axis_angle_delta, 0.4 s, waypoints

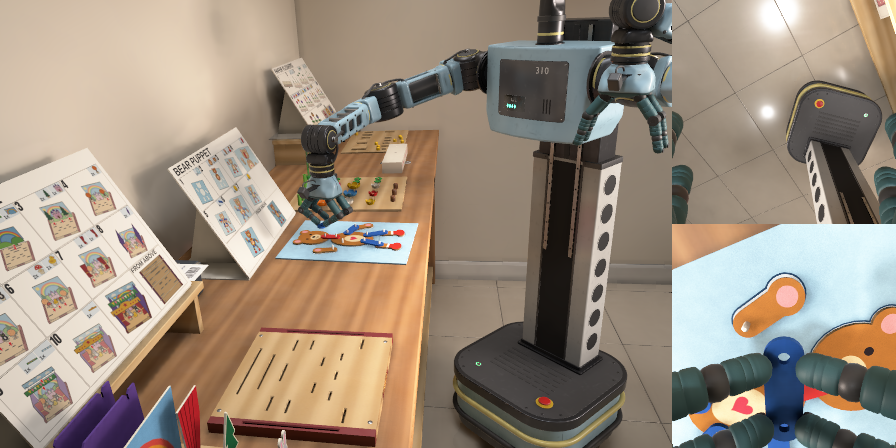R 616 -209 837, 0 0 -100, 35 -94 0, 11, tips 19 -13 109, 19 13 109, -19 13 109, -19 -13 109. L 342 356 1086, 0 0 -100, 24 -97 0, 112, tips 19 66 131, 19 -66 131, -19 -66 131, -19 66 131. Base. Camera 1311 865 1343, -52 -77 -37, -81 58 -7

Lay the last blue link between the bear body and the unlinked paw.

right position: -0.7 0.2 -2.1; rotation: -0.05 0.08 1.00 0.5; gripper: 0.7; thumb: 0.0 0.1 0.0; index: 0.0 -0.2 -0.1; middle: 0.0 -0.3 -0.2; ring: 0.0 0.4 -0.2
left position: 0.0 0.0 0.0
